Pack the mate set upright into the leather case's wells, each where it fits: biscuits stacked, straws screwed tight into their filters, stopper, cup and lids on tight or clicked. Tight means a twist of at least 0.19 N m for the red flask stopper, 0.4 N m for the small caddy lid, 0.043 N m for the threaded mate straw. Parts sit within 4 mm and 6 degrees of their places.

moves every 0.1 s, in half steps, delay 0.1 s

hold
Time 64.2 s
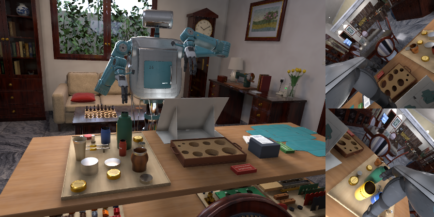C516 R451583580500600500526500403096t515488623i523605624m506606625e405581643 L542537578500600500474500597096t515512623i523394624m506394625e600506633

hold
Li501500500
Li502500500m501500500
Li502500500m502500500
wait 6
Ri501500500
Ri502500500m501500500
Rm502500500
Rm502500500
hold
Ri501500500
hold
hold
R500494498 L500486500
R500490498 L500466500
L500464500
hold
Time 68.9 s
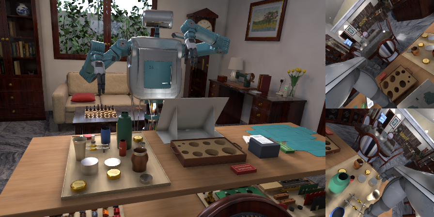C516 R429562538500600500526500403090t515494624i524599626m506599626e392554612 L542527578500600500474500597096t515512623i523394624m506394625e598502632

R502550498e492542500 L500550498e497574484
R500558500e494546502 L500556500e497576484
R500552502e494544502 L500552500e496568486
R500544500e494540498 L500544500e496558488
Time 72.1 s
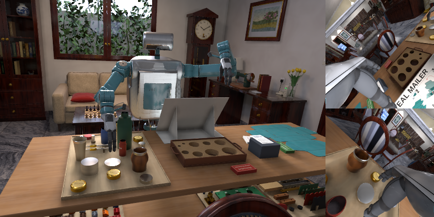C516 R451617496500600501526501403090t515494624i523599626m506599626e422582585 L600552592499600500489500599096t515512623i523394624m506394625e628541670

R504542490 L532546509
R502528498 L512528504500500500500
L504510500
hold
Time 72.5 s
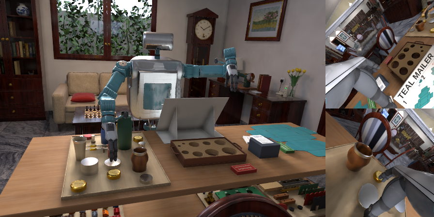C516 R452626493500600500526500403090t515494624i523599626m506599626e426582585 L608560594500600500491500600096t515512623i523394624m506394625e629545679

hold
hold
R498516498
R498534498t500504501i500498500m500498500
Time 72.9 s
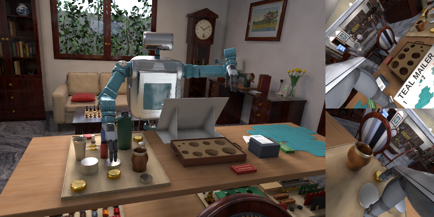C516 R452626492500600500526500403090t515494624i523599626m506599626e426582585 L608560594500600500491500600096t515512623i523394624m506394625e629545679

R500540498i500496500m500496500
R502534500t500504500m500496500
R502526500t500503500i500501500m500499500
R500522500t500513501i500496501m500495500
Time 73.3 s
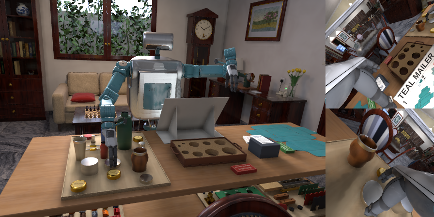C516 R452633492500600500526500403082t515498625i523595626m506596626e428583585 L608560594500600500491500600096t515512623i523394624m506394625e629545679

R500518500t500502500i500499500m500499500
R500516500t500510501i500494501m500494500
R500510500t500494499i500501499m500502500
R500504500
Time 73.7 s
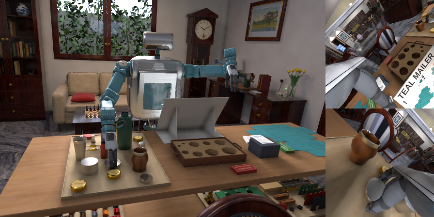C516 R452637492500600500526500403072t515506626i523592626m506592626e429584585 L608560594500600500491500600096t515512623i523394624m506394625e629545679

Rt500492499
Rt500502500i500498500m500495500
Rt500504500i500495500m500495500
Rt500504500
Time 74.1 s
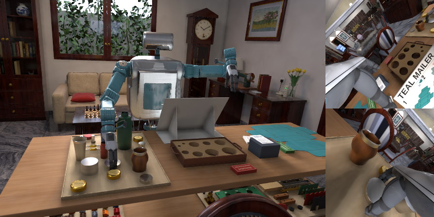C516 R452637492500600500526500403077t515501625i523593626m506592625e429584585 L608560594500600500491500600096t515512623i523394624m506394625e629545679

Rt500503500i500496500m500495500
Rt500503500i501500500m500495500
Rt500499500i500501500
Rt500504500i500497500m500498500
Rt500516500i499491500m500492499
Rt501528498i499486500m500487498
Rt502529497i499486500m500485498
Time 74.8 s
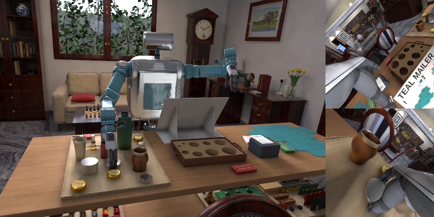C516 R452637492500600500526500403069t515505625i524588625m506588625e429584585 L608560594500600500491500600096t515512623i523394624m506394625e629545679

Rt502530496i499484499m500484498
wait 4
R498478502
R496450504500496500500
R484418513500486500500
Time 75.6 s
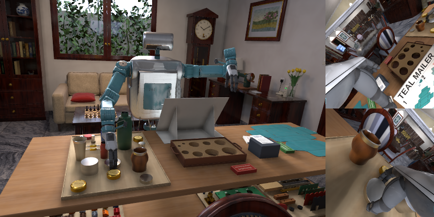C516 R452636492500600500526500403067t515506624i524588625m506588625e429584585 L608560594500600500491500600096t515512623i523394624m506394625e629545679

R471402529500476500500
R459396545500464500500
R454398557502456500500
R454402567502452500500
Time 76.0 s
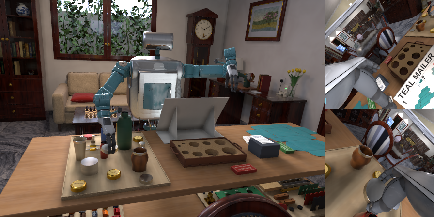C516 R446615499500600499545499411067t515505624i524587625m506587625e414582588 L608560594500600500491500600096t515512623i523394624m506394625e629545679

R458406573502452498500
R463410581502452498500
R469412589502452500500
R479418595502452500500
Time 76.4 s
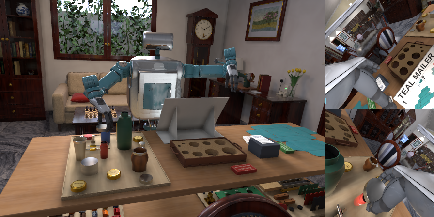C516 R438598512500600499569500427067t515505624i524587625m506587625e404579591 L608560594500600500491500600096t515512623i523394624m506394625e629545679

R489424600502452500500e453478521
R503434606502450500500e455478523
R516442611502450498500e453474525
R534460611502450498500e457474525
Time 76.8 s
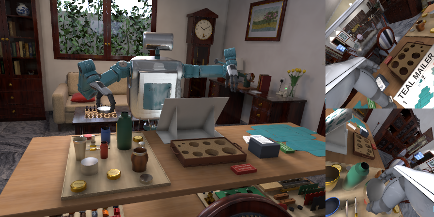C516 R436583533499600499589500455067t515505624i524587625m506587625e394575596 L608560594500600500491500600096t515512623i523394624m506394625e629545679

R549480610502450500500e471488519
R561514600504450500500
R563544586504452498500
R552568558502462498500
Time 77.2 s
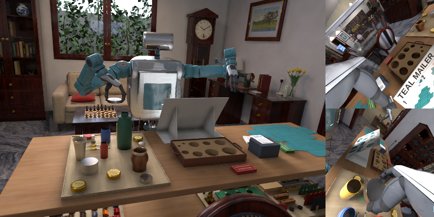C516 R445579555499600499599501488067t515505624i524587625m506587625e388573600 L608560594500600500491500600096t515512623i523394624m506394625e629545679

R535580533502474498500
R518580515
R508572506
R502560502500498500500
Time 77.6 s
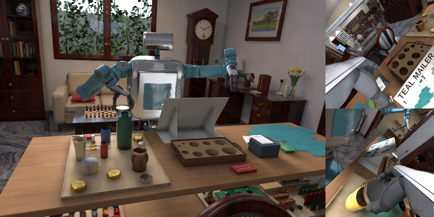C516 R452594564500600500600500508067t515505624i524587625m506587625e388582604 L608560594500600500491500600096t515512623i523394624m506394625e629545679

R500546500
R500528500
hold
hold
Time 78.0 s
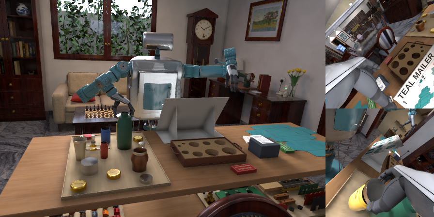C516 R453604564500600500600500509067t515505624i524587625m506587625e388585607 L608560594500600500491500600096t515512623i523394624m506394625e629545679

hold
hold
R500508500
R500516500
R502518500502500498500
